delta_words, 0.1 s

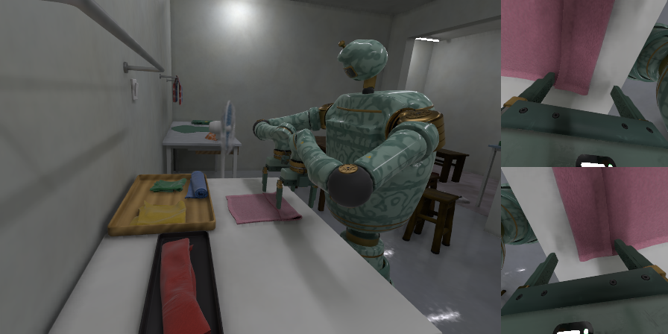R 130 344 979, -2 100 -2, -97 -2 -23, 107. L 169 344 825, -2 100 1, 97 2 23, 106. Base. Camera 386, 1 26 97, 100 -6 0

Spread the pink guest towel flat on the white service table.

R left 5 down 5 near 1 tipaway 0 open 2 L left 4 down 6 near 1 tipaway 0 open 2 B500500500
